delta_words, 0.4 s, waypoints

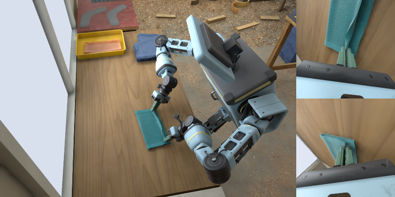R 33 1175 940, -47 79 -40, 76 59 26, 4. L 103 1174 715, -63 78 1, 75 60 26, 4. Base. Camera 1198, 0 75 66, 100 0 0

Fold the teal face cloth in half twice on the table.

R left 2 up 2 tipaway 0 open 10 L right 0 tipaway 0 open 15
